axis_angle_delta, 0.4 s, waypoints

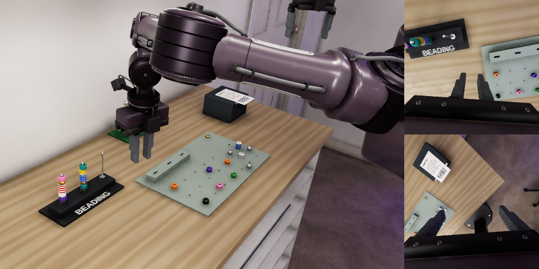R 555 -229 1209, 0 0 -100, -43 -90 0, 110. L 495 375 997, 0 0 -100, 6 -100 0, 23. Base. Camera -205 831 1509, 65 -59 -47, -62 -77 11

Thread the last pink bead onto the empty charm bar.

right position: 0.0 -0.1 0.0
left position: -5.1 -11.7 -3.0; rotation: 0.00 -0.01 -1.00 28.0
base: 0.0 0.0 0.0
